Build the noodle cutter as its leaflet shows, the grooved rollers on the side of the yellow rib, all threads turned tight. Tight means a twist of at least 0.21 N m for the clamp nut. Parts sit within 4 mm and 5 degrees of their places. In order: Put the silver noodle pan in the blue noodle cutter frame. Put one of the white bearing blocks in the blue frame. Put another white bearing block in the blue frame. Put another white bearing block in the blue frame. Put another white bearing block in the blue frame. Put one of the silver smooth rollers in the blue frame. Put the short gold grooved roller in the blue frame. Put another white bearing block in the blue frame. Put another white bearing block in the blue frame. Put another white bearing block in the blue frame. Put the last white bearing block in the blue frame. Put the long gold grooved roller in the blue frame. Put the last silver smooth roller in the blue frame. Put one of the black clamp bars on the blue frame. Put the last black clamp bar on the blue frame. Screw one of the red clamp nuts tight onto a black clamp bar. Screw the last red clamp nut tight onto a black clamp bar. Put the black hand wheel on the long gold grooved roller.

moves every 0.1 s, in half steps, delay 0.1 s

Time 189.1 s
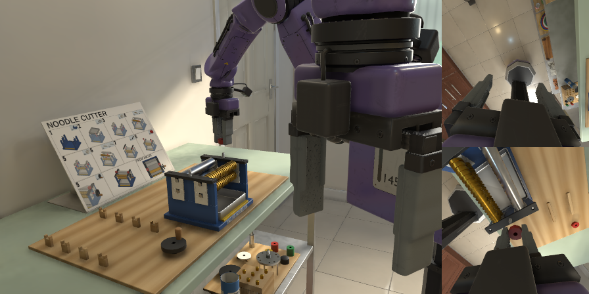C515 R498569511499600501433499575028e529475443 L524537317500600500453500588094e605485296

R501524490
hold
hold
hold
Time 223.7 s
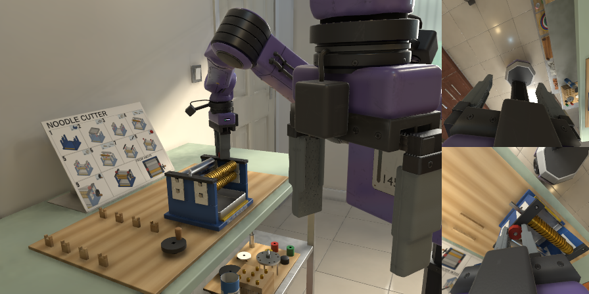C515 R497577510499600500533500406027e509496430 L523537317500600500453500588094e605486296

hold
R502500501500500500500
hold
hold
hold
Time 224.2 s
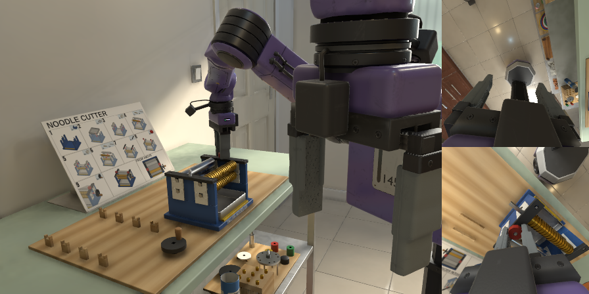C515 R497577510499600500533501406027e509496430 L524537317500600500453500588094e605486297

hold
R502500501
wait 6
R500500500500500500515
hold
hold
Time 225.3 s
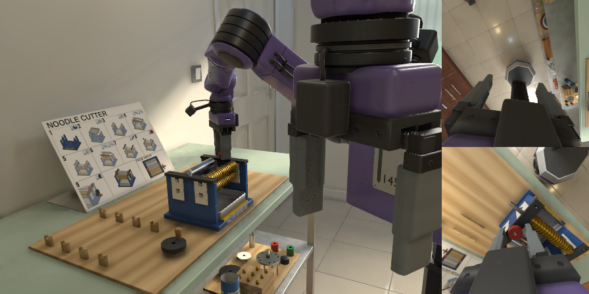C515 R497577510499600500533501406042e509496430 L524537317500600500453500588094e605486297

hold
R500496500
R502478501
R504454507500496500500
R497444532502476501500
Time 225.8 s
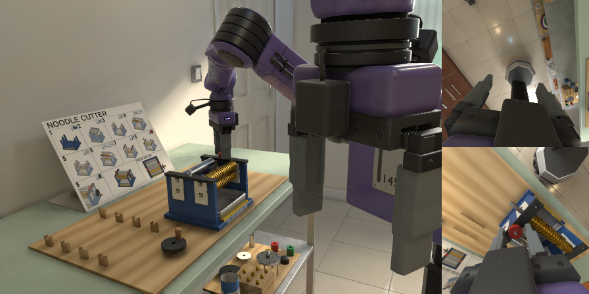C515 R497575510499600500533500406042e510495430 L524537317500600500453500588094e605486297

R488446565504450501500e496484549
R478464600506430500500e481492582
R468482626508420500500e473502607
R465496644510416501500e473508621
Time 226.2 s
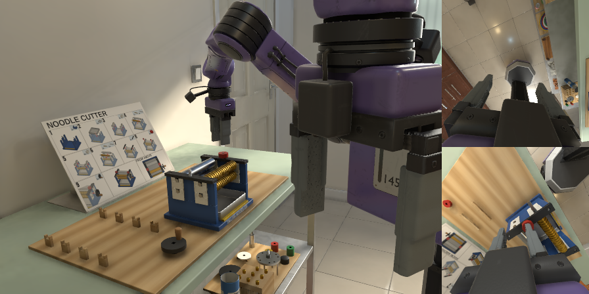C515 R494568522499600502560503420042e508493440 L524537317500600500453500588094e605486296

R463506650511412499500e479516629
R465518650513410499500e483526630
R464530646513410499500e490536630
R466548640513410498500e493546627
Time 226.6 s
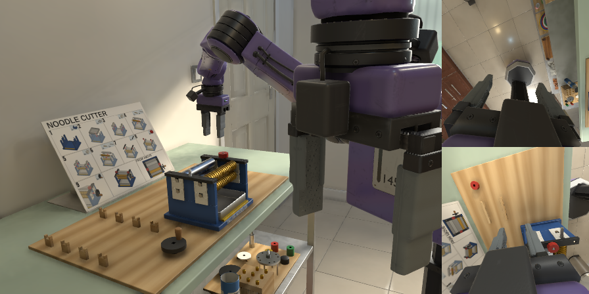C515 R490569543497600506588505452042e506495456 L524537317500600500453500588094e605486296

R465564636513410498500e496556624
R466576632514412496500
R468584626514412496500
R472588619514418496500
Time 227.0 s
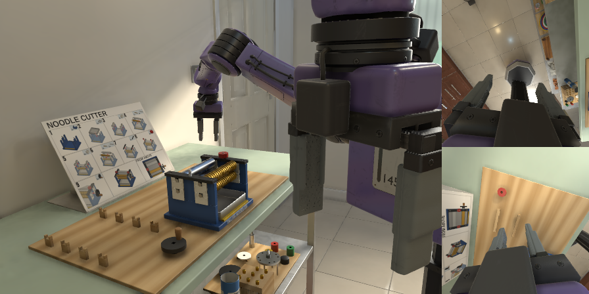C515 R484580566496599511600504505042e505506481 L524537317500600500453500588094e605485296

R473588609514424496500
R480582584511444497500
R486570556509464498500
R492548529
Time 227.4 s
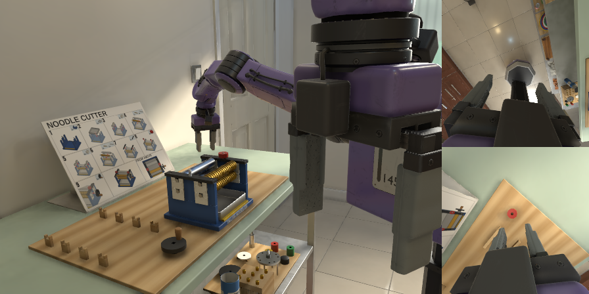C515 R481593581494599514593500538042e509518495 L524537317500600500453500588094e605485296

hold
hold
hold
hold
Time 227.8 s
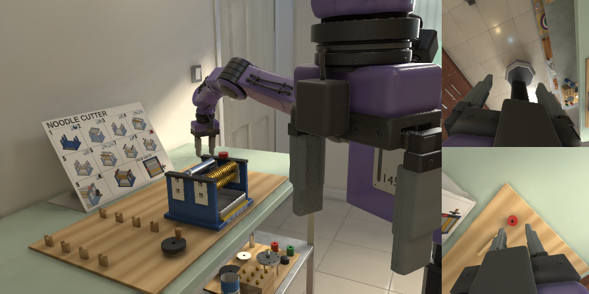C515 R480596582494599515591500541042e509520497 L524537317500600500453500588094e605485296

hold
R493520502
R487538502501502502500
R486556506
R487562509
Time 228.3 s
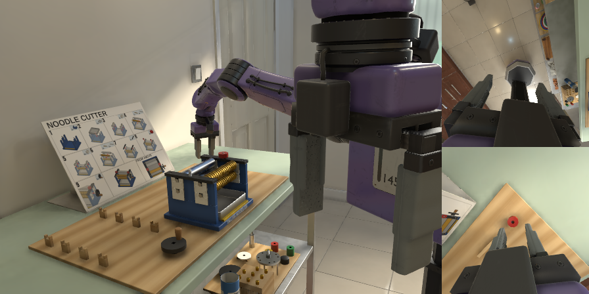C515 R479599582493599515591500541042e509522498 L524537317500600500453500588094e605485296

R491560508
R493552509
R496534505
hold
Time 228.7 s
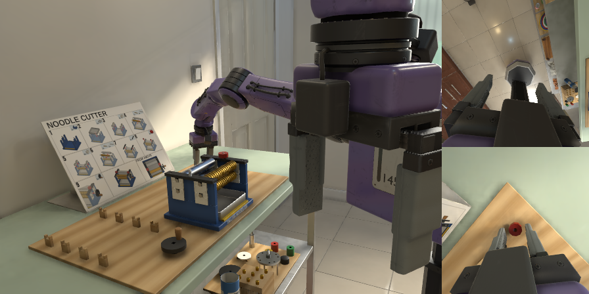C515 R477609584493599516592500540042e511529501 L524537317500600500453500588094e605485296

hold
hold
hold
R500500500500500500460
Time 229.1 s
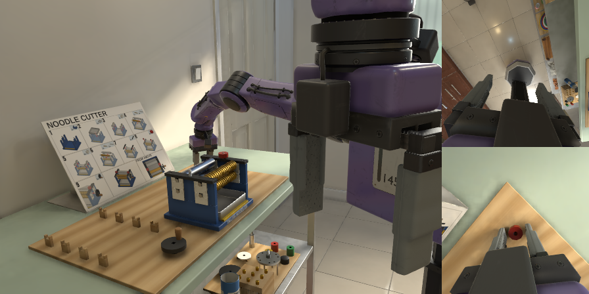C515 R477610584493598516592500540042e511529501 L524537317500600500453500588094e605485296

R500500500500500500460
R500500500500500500460
R500500500500500500490
R500500500500500500490
R500500500500500500490
R501496498
R501478496500498500500e491490487
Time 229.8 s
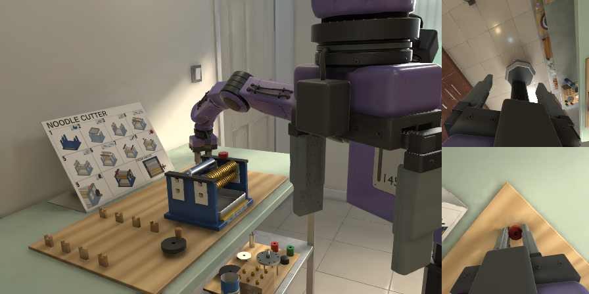C515 R477610584493598516592500540028e511529501 L524537317500600500453500588094e605485296

R499456487500494500500
R500432463499482498500
R498414435497466495500
R499408408497454495500
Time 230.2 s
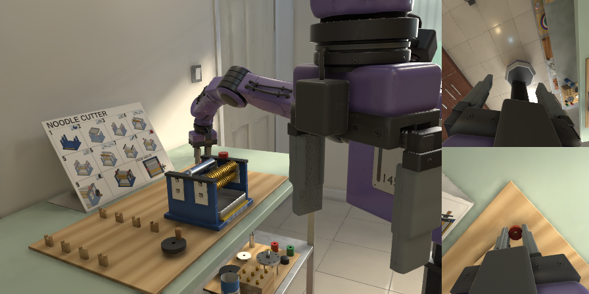C515 R477602580492599515588500547028e508522496 L524537317500600500453500588094e605486297

R500406392496444493500
R502408384495440494500
R503410382495436494500e499408402
R501412380495436494500
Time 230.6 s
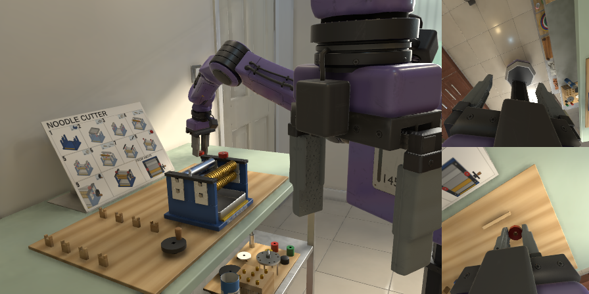C515 R476588563491599511570499572028e506506481 L524537317500600500453500588094e605486297

R500412377495436494500
R501416375495436494500
R501422373495434496500
R501434367494434498500e538434403
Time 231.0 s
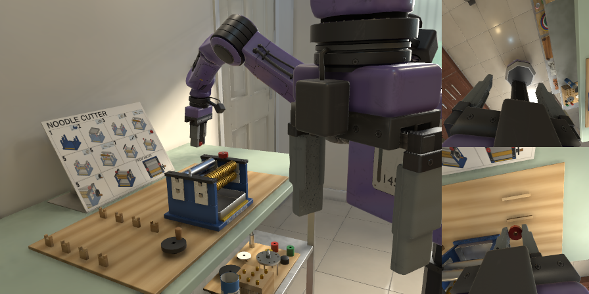C515 R476575544490599506541499591028e509493465 L524537317500600500453500588094e605486297

R501446361496432499500
R500462356496432499500
R499476352496434499500
R499488350496434501500e550466406
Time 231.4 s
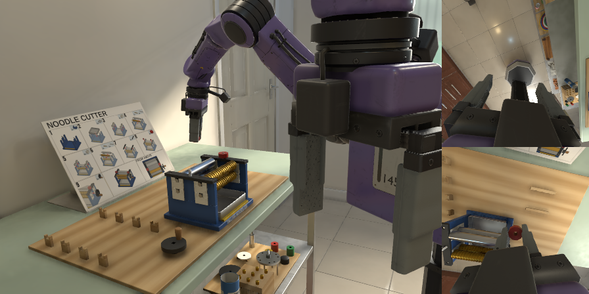C515 R476567522489599501506500600028e516485450 L524537317500600500453500588094e605486297

R499496350497434503500e554472407
R499498350497434503500e556478412
R500500348497436503500e561480418
R500500348497436503500e564482423
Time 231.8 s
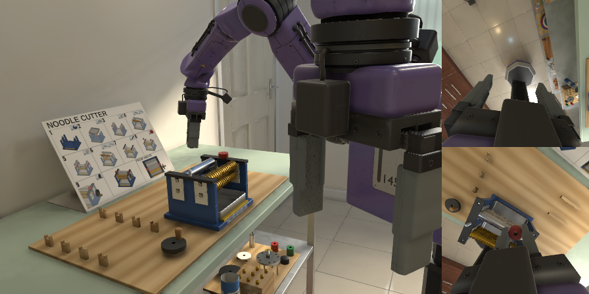C515 R475567502487599496476501597028e522481439 L524537317500600500453500588094e605486297

R501502352498438506500e564486429
R502508370498444506500e556492441
R501516394498454506500e542498456
R502524430497470503500
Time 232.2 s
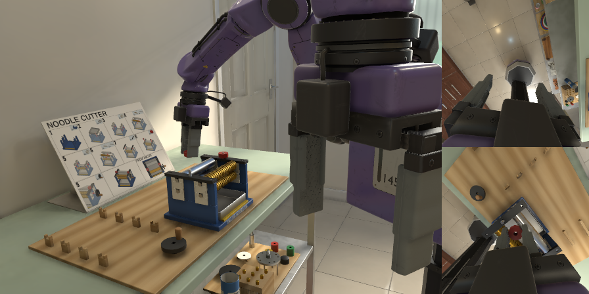C515 R475567480486599492447500585028e531479427 L524537317500600500453500588094e605485297

R500530463498482501500
R500526485
hold
R499508498
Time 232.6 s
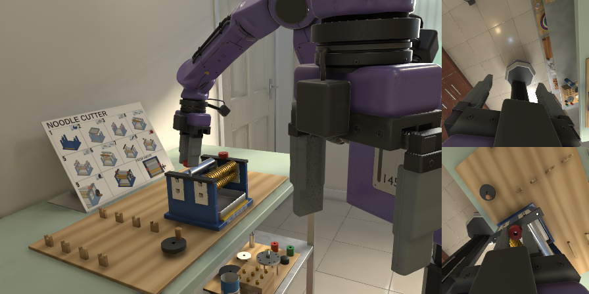C515 R475571473486598489438500578028e534479424 L524537317500600500453500588094e605486296

hold
hold
R500500500
hold
hold
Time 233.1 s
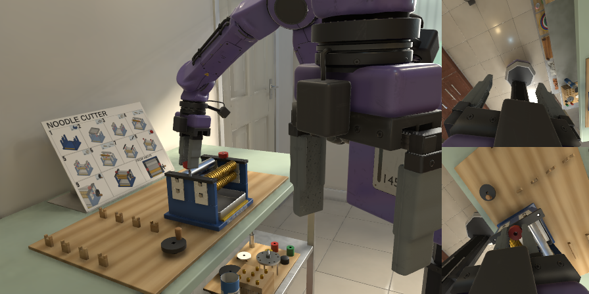C515 R475572473486598489438500578028e533479424 L524537317500600500453500588094e605486296

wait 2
R502500499
R504502499
R504506499
R502510501
R500512500
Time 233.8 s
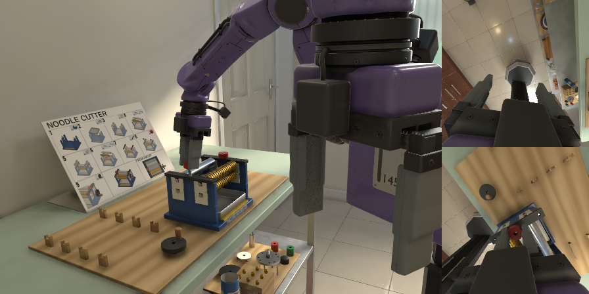C515 R476572473486598489438500578028e533479424 L524537317500600500453500588094e605486296

R500512500
R500512500
R500512500
R502512501
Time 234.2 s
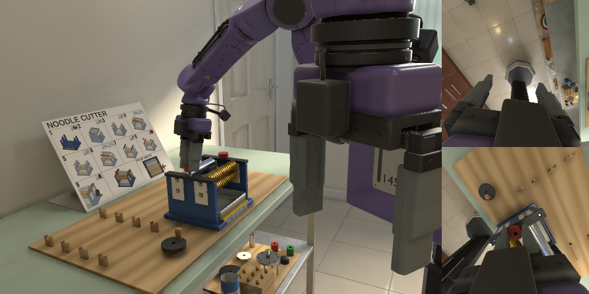C515 R476574473486598489438500578028e532480424 L524537317500600500453500588094e605486296

R502510501
hold
R499504502
hold
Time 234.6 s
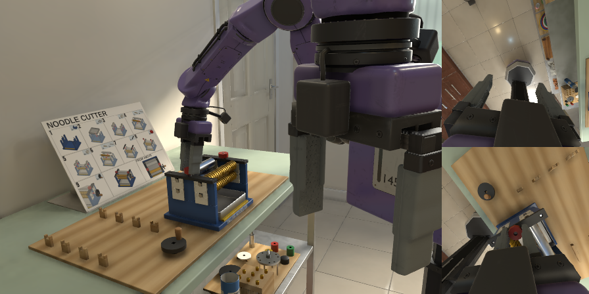C515 R476576473486598489438500578028e532480425 L524537317500600500453500588094e605486296

hold
hold
R499500502
hold
hold
hold
R500500500500500500500
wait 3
